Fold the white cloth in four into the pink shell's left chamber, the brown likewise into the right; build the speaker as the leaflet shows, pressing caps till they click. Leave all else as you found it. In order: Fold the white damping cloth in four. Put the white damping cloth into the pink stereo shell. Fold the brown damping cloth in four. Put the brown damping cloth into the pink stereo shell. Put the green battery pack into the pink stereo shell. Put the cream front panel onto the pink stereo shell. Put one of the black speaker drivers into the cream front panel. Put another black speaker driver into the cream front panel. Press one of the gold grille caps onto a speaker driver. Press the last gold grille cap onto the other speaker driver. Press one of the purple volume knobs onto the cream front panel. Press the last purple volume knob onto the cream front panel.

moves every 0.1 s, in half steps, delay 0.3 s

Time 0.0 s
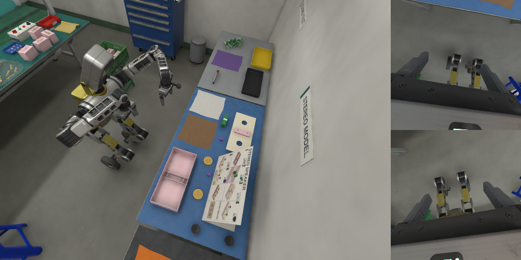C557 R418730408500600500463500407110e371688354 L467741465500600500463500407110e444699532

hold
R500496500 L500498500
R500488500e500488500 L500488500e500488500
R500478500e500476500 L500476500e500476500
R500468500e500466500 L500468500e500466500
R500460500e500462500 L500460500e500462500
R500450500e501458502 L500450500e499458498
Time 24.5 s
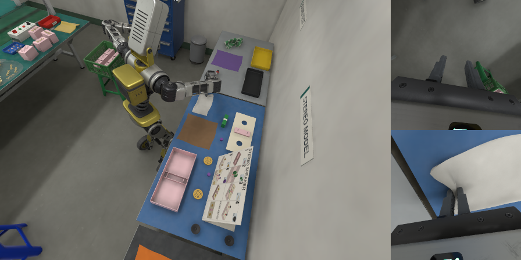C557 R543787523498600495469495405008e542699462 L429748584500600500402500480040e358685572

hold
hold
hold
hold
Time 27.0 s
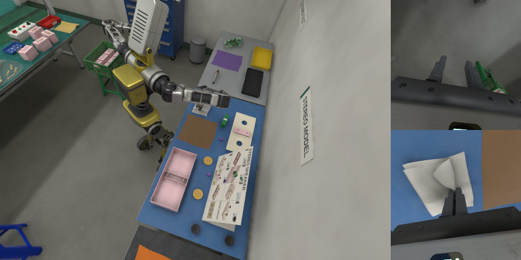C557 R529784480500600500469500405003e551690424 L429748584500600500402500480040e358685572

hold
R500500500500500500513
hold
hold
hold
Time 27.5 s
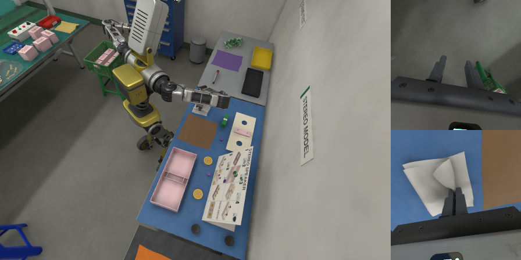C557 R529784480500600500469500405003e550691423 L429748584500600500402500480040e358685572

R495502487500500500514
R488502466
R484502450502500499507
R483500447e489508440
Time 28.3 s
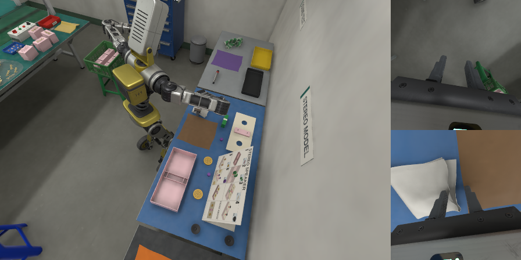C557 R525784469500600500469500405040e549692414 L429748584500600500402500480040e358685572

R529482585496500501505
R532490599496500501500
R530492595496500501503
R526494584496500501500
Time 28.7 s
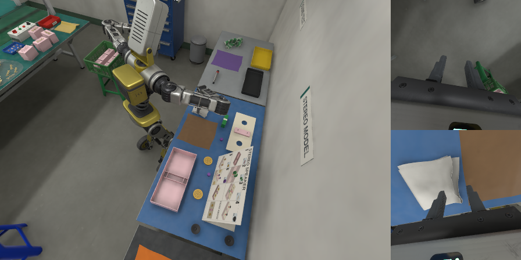C557 R527776475500600499469499405049e549689412 L429748584500600500402500480040e358685572

R517496560
R508498527
L500500500
hold
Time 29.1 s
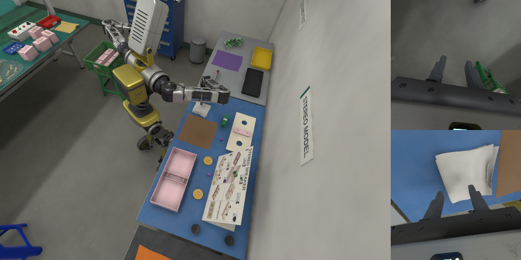C557 R533774495498600496469496405052e551689432 L429748584500600500402500480040e358685572

hold
hold
hold
R501502497
hold
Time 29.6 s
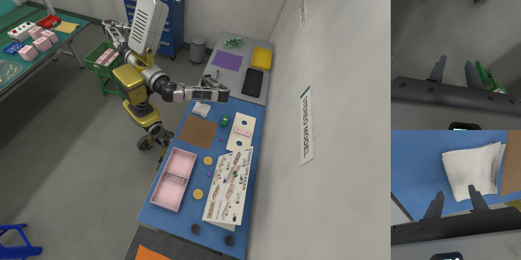C557 R534774496499600496469496405052e551689435 L429748584500600500402500480040e358685572

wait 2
R504522488
R507544478
R505552483
R502548493
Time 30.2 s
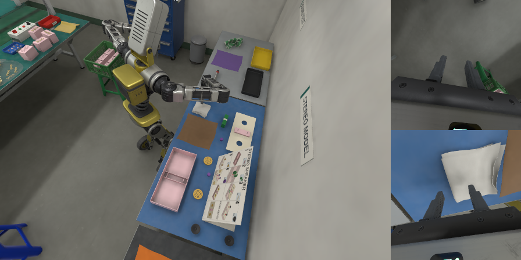C557 R534775496499600496469496405052e551689434 L429748584500600500402500480040e358685572

R499534498
R500520500500500500491e499504509
R499508496
R497502492500500500490
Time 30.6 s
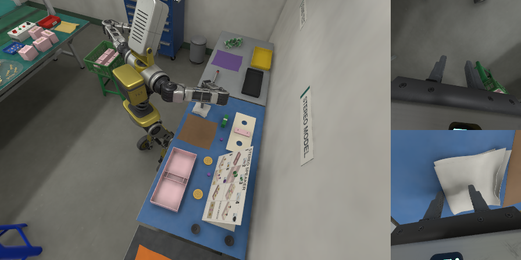C557 R535785493498600496469496405052e550694434 L429748584500600500402500480040e358685572

R498502490500500500492
R498502488500500500490
R496504489500500500491
R496502489500500500490
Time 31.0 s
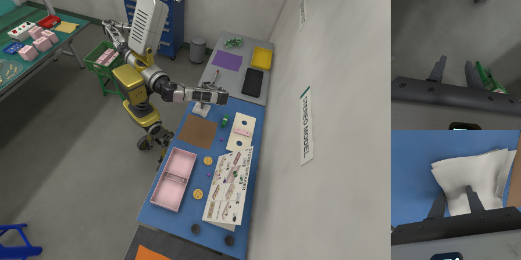C557 R535787492499600496469496405042e550695434 L429748584500600500402500480040e358685572

R496502489500500500492
R496504489500500500490
R496504489498500501491
R496504489498500501494
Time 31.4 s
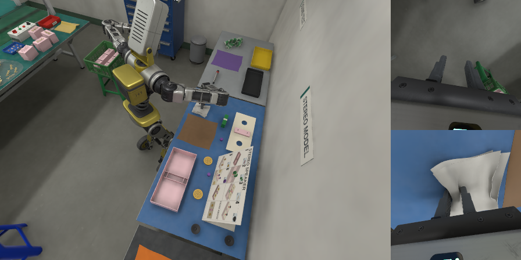C557 R534787490499600496469496405021e550695432 L429748584500600500402500480040e358685572

R495504487498500501495
R495504487
R498504488
R499502492
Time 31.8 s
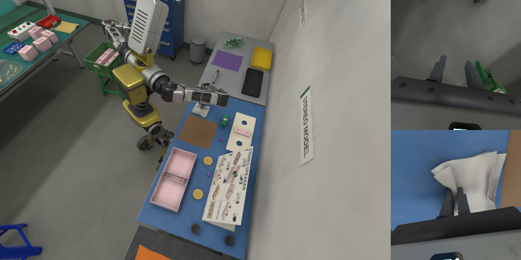C557 R534787488499600496469496405009e550695431 L429748584500600500402500480040e358685572

R498492494
R499480496
R500462500
R500450500
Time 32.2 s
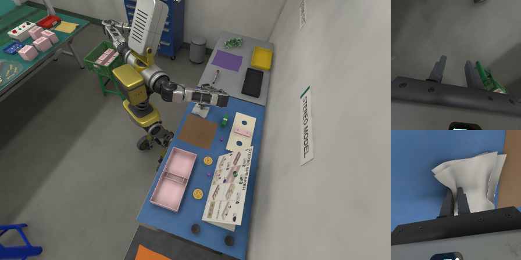C557 R533787487499600496469496405008e550694430 L429748584500600500402500480040e358685572

R500446500
R500450500
R500468500
hold
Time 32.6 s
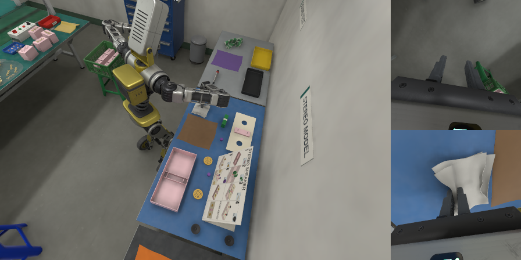C557 R533779486499600496469496405008e551691427 L429748584500600500402500480040e358685572

hold
hold
hold
hold
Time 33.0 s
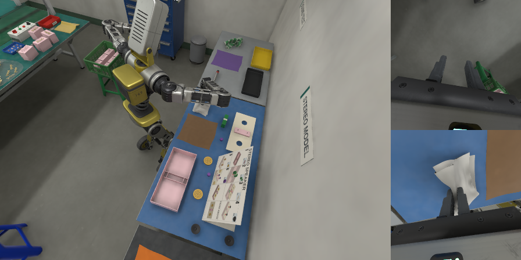C557 R533772486499600496469495405008e551688425 L429748584500600500402500480040e358685572

R499472503
R498442507500496500500e500468494 Le499500498
R492428520502486499500
R484430533502476499500
R482446543500470500500
R480464545500466500500
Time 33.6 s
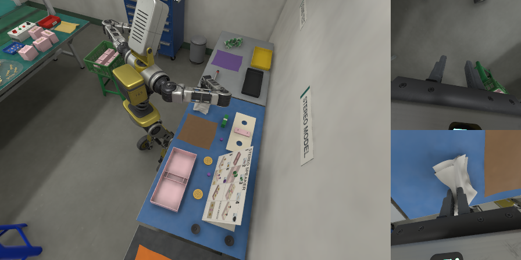C557 R533766487499600496470496405008e551685425 L429748584500600500402500480040e358685572

R481474547500466500500
R479476548503466501500
R479478548503466501500
R479476548502466499500
